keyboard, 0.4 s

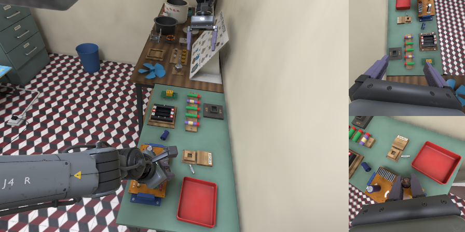R 32 565 273, 50 81 32, 52 2 -86, 23. L 152 387 762, 2 82 -57, -93 22 28, 94. Base. Camera 661, 7 74 67, 100 -10 0

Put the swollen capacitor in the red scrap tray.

R> d75 f12 s52 i4 q18 l4 x23
